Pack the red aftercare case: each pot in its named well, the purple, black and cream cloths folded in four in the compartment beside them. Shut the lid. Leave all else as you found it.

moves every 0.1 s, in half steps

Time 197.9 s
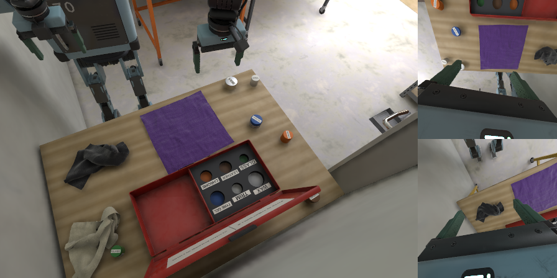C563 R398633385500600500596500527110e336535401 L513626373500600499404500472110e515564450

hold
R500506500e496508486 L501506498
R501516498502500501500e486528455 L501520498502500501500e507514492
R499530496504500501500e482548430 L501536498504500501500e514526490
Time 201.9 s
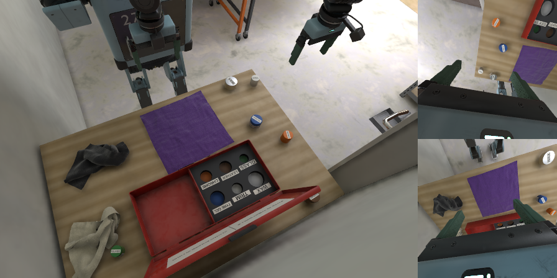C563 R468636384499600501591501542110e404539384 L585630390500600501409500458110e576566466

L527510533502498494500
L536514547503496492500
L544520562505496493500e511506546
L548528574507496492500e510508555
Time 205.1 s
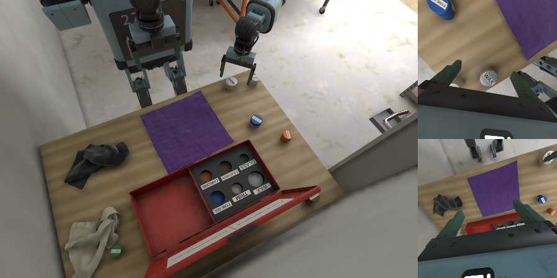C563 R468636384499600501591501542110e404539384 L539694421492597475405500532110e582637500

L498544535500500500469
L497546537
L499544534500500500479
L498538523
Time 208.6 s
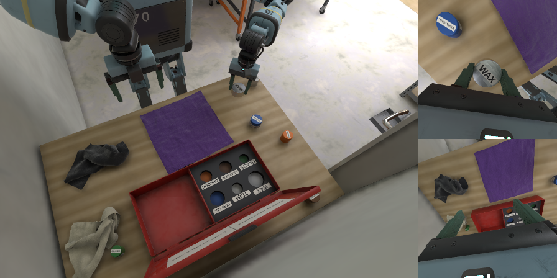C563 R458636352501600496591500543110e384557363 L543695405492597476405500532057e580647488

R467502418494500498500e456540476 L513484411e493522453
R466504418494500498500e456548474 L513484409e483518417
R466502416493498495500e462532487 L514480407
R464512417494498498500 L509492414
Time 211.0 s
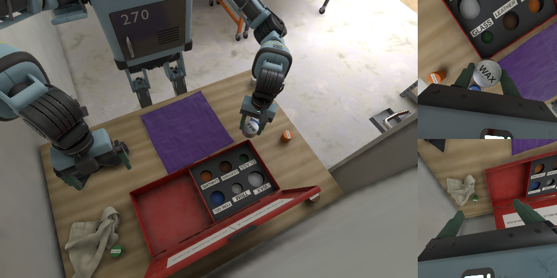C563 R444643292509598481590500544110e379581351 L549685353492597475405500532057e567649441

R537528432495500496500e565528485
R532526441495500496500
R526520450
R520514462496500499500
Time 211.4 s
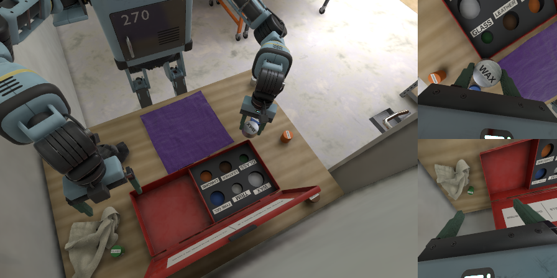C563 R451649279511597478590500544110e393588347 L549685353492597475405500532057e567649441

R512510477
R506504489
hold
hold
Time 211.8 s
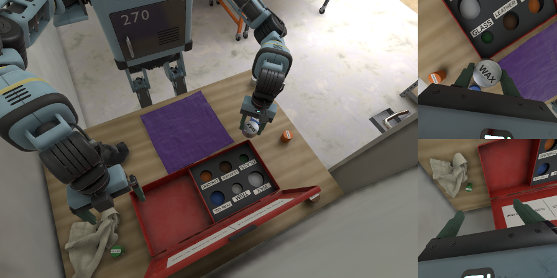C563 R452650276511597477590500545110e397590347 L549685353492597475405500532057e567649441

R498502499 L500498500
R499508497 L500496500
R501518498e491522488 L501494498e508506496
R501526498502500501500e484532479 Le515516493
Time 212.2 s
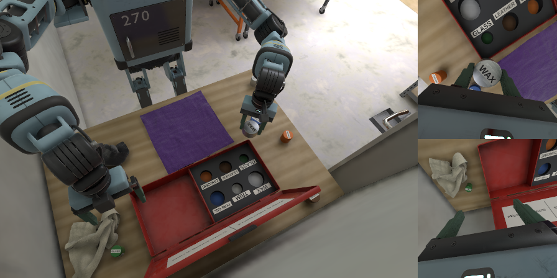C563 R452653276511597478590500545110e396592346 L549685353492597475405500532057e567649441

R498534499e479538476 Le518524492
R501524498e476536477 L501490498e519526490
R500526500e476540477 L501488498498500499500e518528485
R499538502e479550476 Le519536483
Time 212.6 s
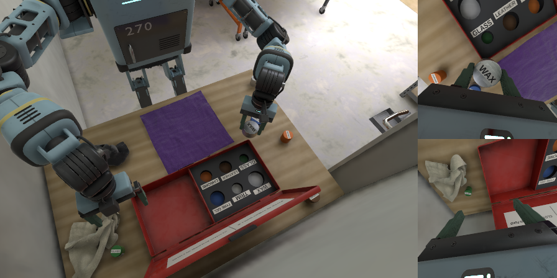C563 R452662276511597478590500545110e391601341 L549685354492597475405500532057e571655438

R500534500500500500500e478554477 Le517536481
R498532499e481556481 L500496500e516536480
R498532499e483556483 Le514536479
R500532500e486556485 L500498500e512534479
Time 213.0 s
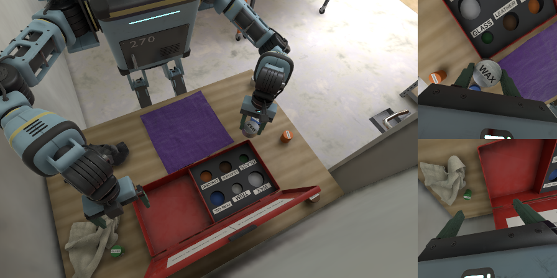C563 R452670276511597478590500544110e387614337 L549685354492597475405500532057e574664434

R500532500498500499500e488556487 Le509530480
R500530500e489552490 Le507528481
R500526500e493548491 L501500498e506524483
R500522500e496542492 L500502500e505520485
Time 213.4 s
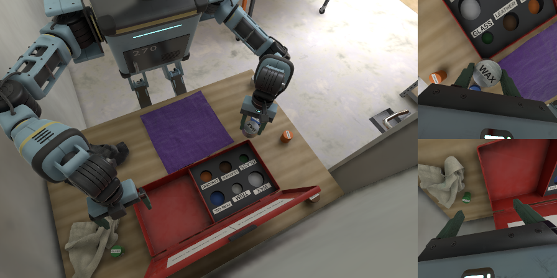C563 R452676276511597477590500545110e385625334 L549685353492596475405500532057e576670430

R500516500e496536494 L500502500e502516488
R500512500e497528497 Le501512492
R500508500498500499500e497524497
R500502500
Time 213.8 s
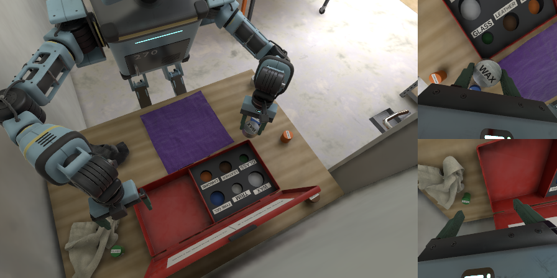C563 R452678276511597477589500545110e384632333 L549685353492596475405500532057e577673428

hold
hold
hold
hold
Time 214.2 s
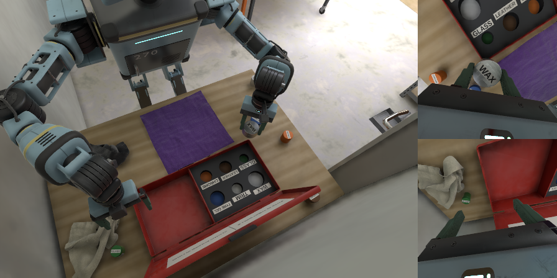C563 R452677276511597476589500545110e384632333 L549685353492596475405500532057e577673428

L501504490e499490496
L502504475e500480489
L507506456e501468479
L509510439e498462470
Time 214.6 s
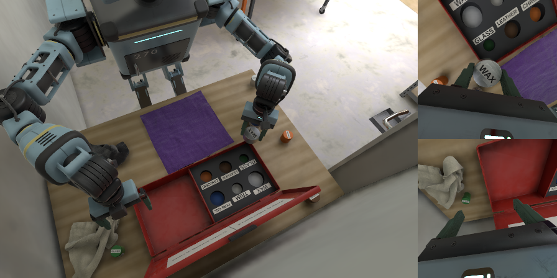C563 R452678276511597477589500545110e384632333 L550686346492597476405500532057e577669426

L512510426500500500500e484466454
L513508415
L513510411
L512512413
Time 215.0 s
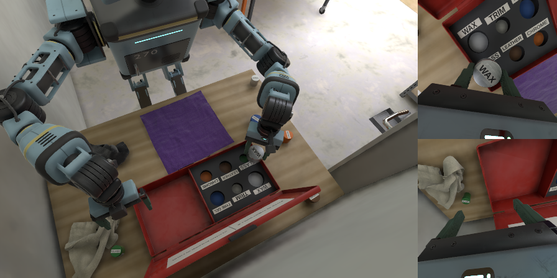C563 R452678276511597477589500545110e384632333 L552688328491597476405499532057e570663414

L510512423
L511512434
L509516452
L505520468
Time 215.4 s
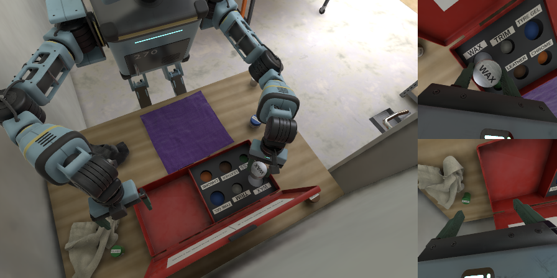C563 R452678275511597477589500545110e384632333 L554692315491597476405500532057e561658404

L505524480
L504528489
L502530494
L501526496
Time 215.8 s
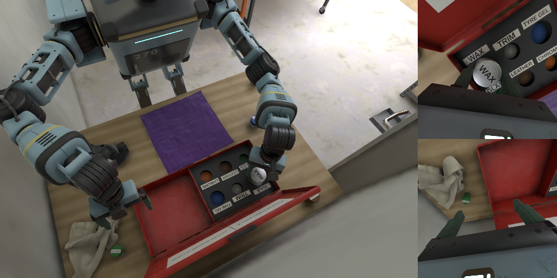C563 R452678276511597477589500545110e384632333 L554698313491597475405500532057e558659402

L500514500
hold
L500500500
hold
L500500500
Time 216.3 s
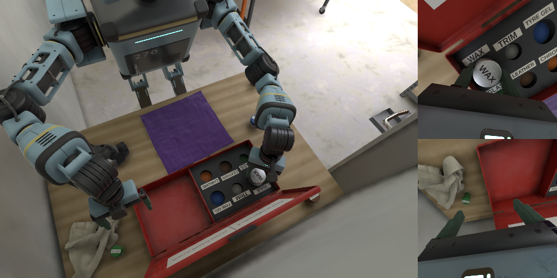C563 R452678276511597477589500545110e384632333 L554699313492597475405500532057e558660402

L504502501
L508508503
L506510502
L502512501
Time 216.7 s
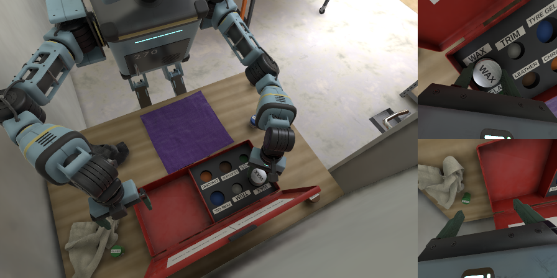C563 R452678276511597477589500545110e384632333 L555700313491597475405500532057e558660403

L500510500
L499510502
L500510500
L500510500
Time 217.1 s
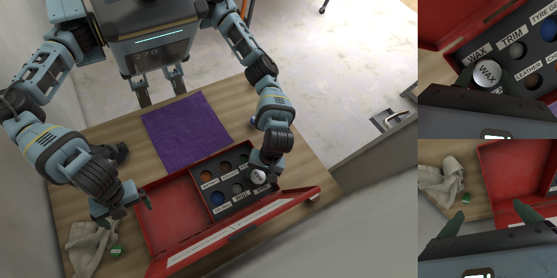C563 R452678276511597477589500545110e384632333 L555703313491597475405500532057e558661403

L500506500
hold
L500500500
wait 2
L500500500500500500510
L500500500500500500509
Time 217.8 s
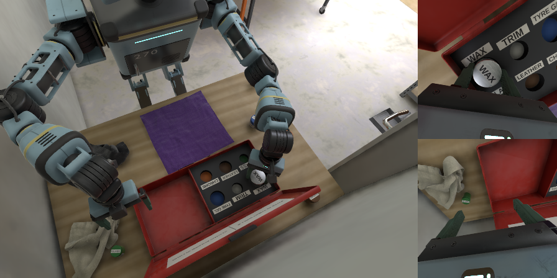C563 R452678276511597477589500545110e384632333 L555704313492597475405500532057e558662403

hold
hold
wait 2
L499488504
L498474506
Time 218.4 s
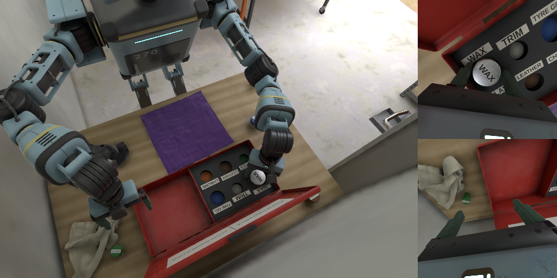C563 R452678276511597477589500545110e384632333 L555703313492597475405500532066e558662403

L499462508
L500456513
L503460529500502500500
L507470547500504500500
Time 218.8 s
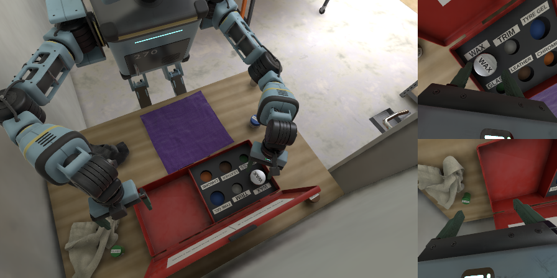C563 R452678275511597477589500545110e384632333 L555694317492596475405500532066e562660405

L511486570499506502500
L512494585499506502503
L514498592499506502500
L514496592497508501500
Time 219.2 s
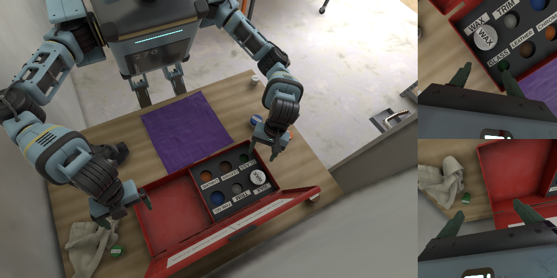C563 R452678276511597477589500545110e384632333 L558692334490596474407500536069e574666420

L514498592497508501500
L513498594499508502500
L515498596499508502500
L513498594499508502500
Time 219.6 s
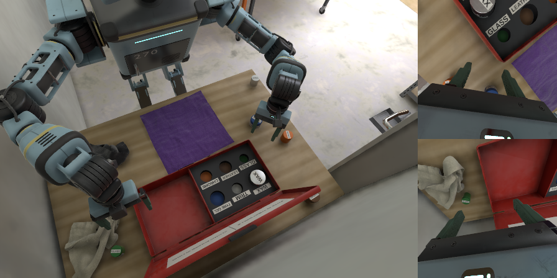C563 R452678276511597477589500545110e384632333 L562691355488596473409501542069e583670438

L513498594499508502500
L511500595499508502500
L509502594499508502500
L509504594499508504500
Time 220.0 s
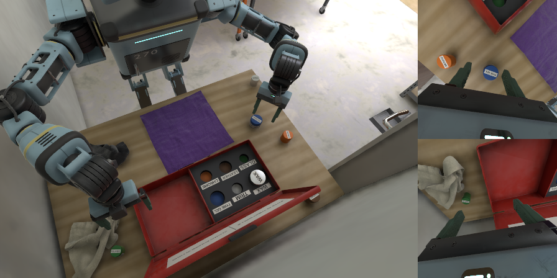C563 R452678276511597477589500545110e384632333 L565691375486595473412501547069e589668459

L507506594499508504500
L504508595499508502500
L502510596499508502500
L501512594499508502500
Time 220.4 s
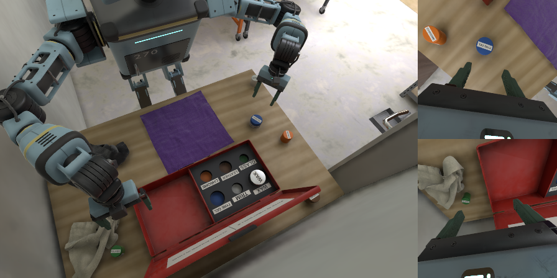C563 R452678276511597477589500545110e384632333 L566693396483595472415500552069e592657485

L498512589499508502500
L500510585499508502500e470344583
L501510587500508500500
L502510590497508501500
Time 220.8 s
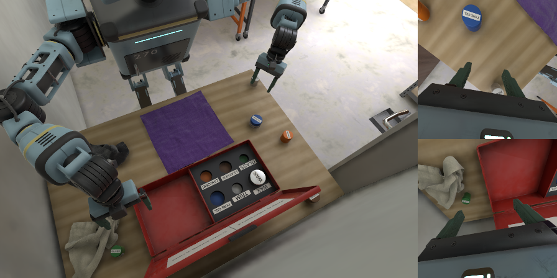C563 R452678276511597477589500545110e384632333 L566695415481594473418500558069e586625504

L499512587499508502500
L500510577500506500500
L500508559500506500500
L500506540
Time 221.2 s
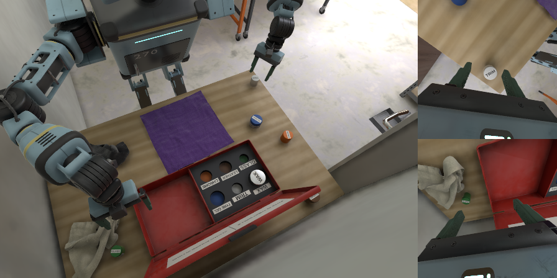C563 R452678276512597477589500545110e384632333 L567698432479594473421500562069e575608513

L501504522
hold
hold
L498510499
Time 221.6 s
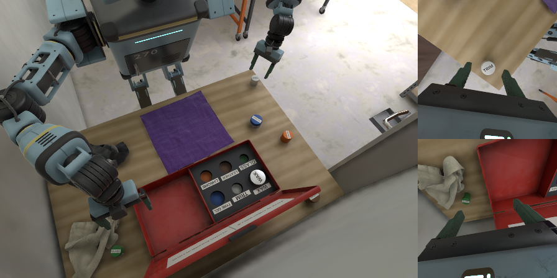C563 R452678276511597477589500545110e384632333 L567698435479594473422500562069e573607515

L498522499500500500495
L496530499
L496536499500502500492
L496538499
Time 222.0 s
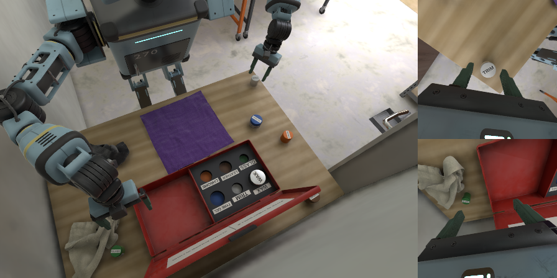C563 R452678276511597477589500545110e384632333 L566704434479594473422500562060e576609512

L496536501500500500500
L496530501
L496526499
L498514499
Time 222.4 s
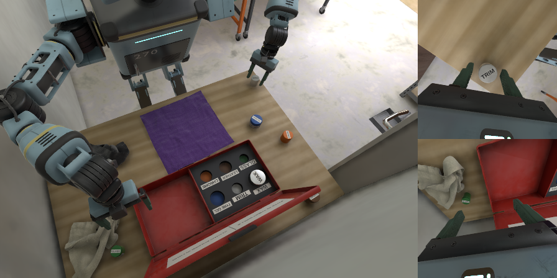C563 R452678276511597477589500545110e384632333 L565711434479594473422500562060e580613510

L500504500500500500497
hold
L500500500
hold
hold
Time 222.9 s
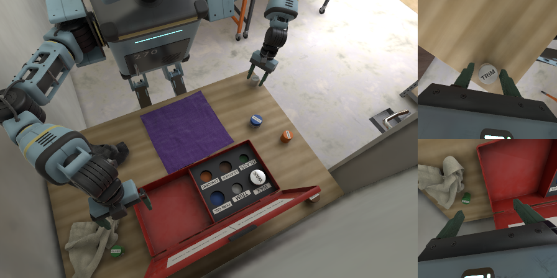C563 R452678276511597477589500545110e384632333 L565712434479594473422500562057e580613510

L500500500500500500460
L500500500500500500460
L500500500500500500460
L500500500500500500490
L500500500500500500490
L500500500500500500490
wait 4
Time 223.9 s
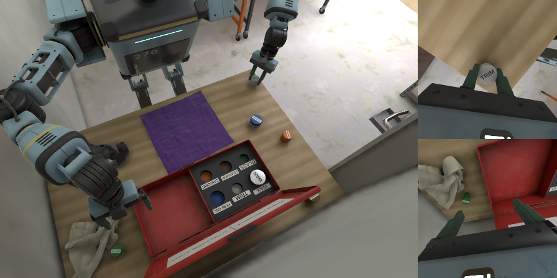C563 R452678276511597477589500545110e384632333 L565712434479594473422500562037e580613510

L501488496
L505474491
L508460484
L509450476
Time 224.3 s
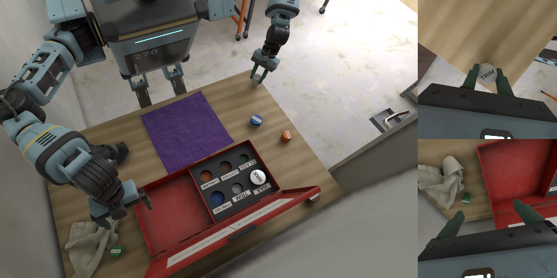C563 R452678276511597477589500545110e384632333 L566707432479594473422500562037e579612511

L506450460500496500500
L502458446500492500500
L496468427500488500500
L492474414500484500500
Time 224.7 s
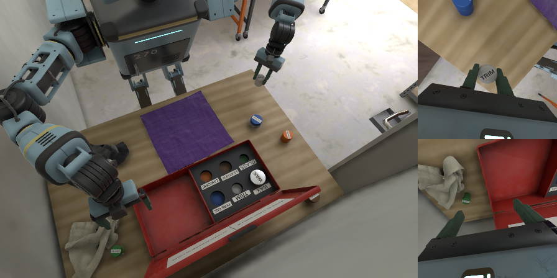C563 R452678276511597477589500545110e384632333 L566697421480594473419500558037e583618507

L490478409500482500500
L490480409498482499500
L490480409498484499500e531652413
L489478407500484500500e519636392
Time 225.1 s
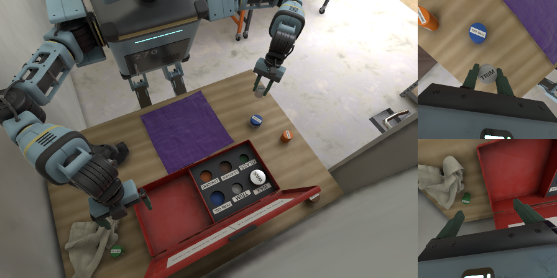C563 R452678276511597477589500545110e384632333 L564693404484594470412500548037e591648492

L485480404500484500500e508602377
L485482405500482500500e501568379
L484484407500482500500e495542383
L482488409501484498500e488530390
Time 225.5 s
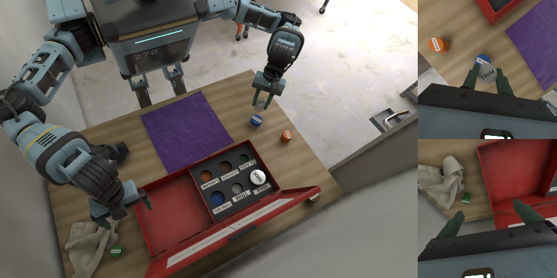C563 R452678276511597477589500545110e384632333 L560688381488594468406499535037e591664466

L480490408499484497500
L478494407498484499500
L475498408498484499500
L475500408500484500500
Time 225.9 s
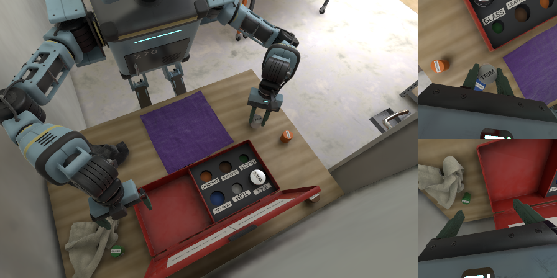C563 R452678276511597477589500545110e384632333 L555687360492594467403500523037e585668443

L473500410500484500500
L473502410498484499500
L473502410498484499500
L473502410498484499500
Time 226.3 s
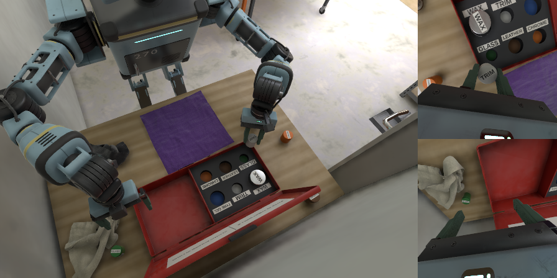C563 R452678276511597477589500545110e384632333 L548687340496594467401500511037e576668424

L475502410498484499500
L475502408498484499500
L475502410498484499500
L474502412498484499500
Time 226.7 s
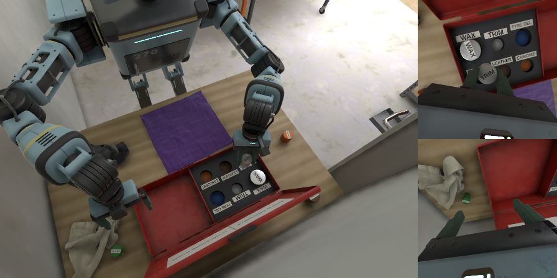C563 R452678276511597477589500545110e384632333 L542687321500594466400500498037e563664408

L478506424498484499500
L484510439498488499500
L490516456500492500500
L496520469
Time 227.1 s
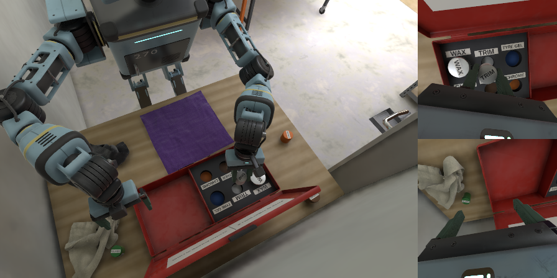C563 R452678276511597477589500545110e384632333 L538689307504594467401500489037e551659398

L498528480
L500532487
L501530492
L500526494
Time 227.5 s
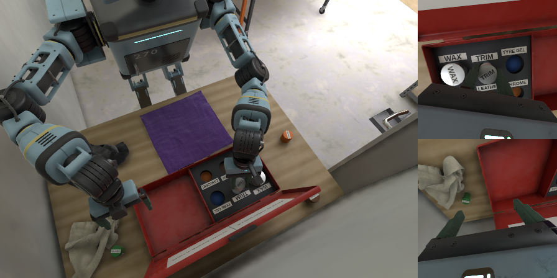C563 R452678276511597477589500545110e384632333 L537695304504594467401500489037e548660396

L499516496
hold
hold
L500504500
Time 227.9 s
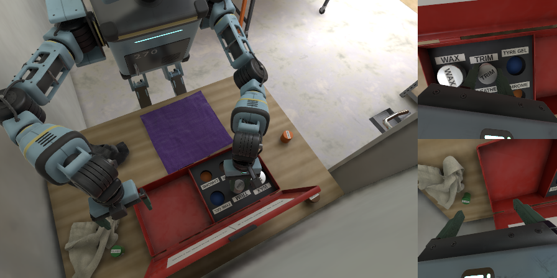C563 R452678276511597477589500545110e384632333 L537698303504594466401500489037e547661396

L500510500
L500512500
L502510501
L500510500
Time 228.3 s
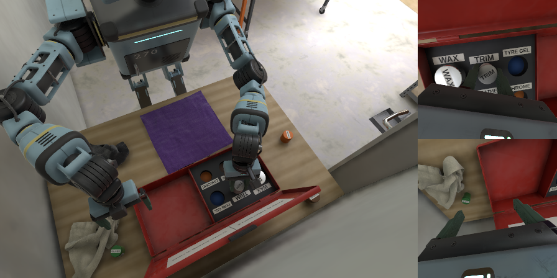C563 R452678276511597477589500545110e384632333 L537700303504594466401500489037e547662396

L500512500
L500512500
L502510501
hold
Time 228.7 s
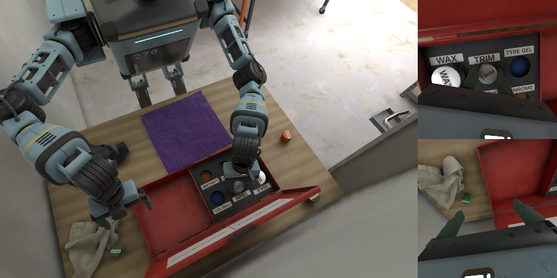C563 R452678276511597477589500545110e384632333 L538702303504594467401500489037e546663397

L500502500
hold
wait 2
L500500500498500499511
hold
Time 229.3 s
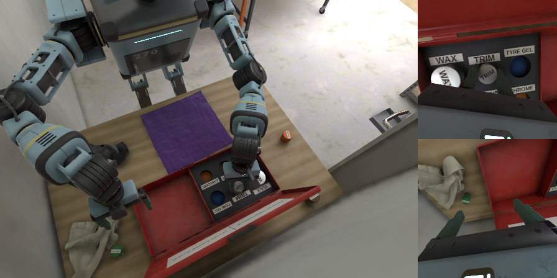C563 R452678276511597477589500545110e384632333 L537702303504594466401500489043e547663397

hold
hold
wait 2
L499486504
L499472508
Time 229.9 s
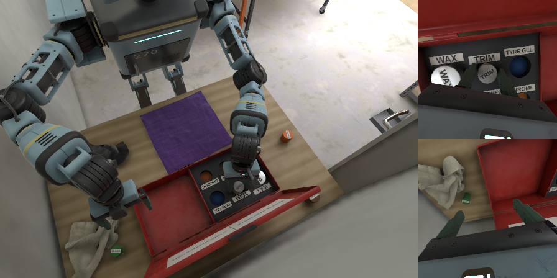C563 R452678276511597477589500545110e384632333 L537702303504594466401500489048e547663397

L500460513
L500456517502500501503
L506462532500500500500
L510474548497502501503
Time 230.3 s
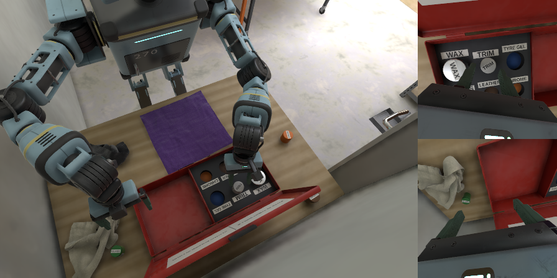C563 R452678275512597477589500545110e384632333 L538693307504594466401500489051e552662399

L520486569497504501500
L526494581497504501504
L530498589498504499500
L529500591498504499504
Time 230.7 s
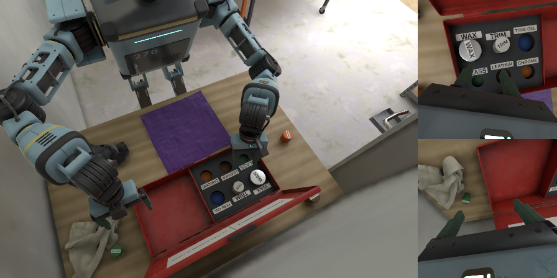C563 R452678276511597477589500545110e384632333 L543691322503593463400500491057e565669412

L529500591497504501500
L530500594497504501504e555516583
L530498594497504501500e552510586
L529498591497504501504e545508588
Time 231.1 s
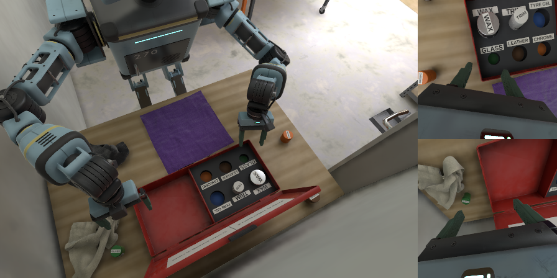C563 R452678276511597477589500545110e384632333 L550690344502592460400500494065e577673430

L529502591496504501500e540504595
L529506591496504501500
L529516591
L527526586500502500500
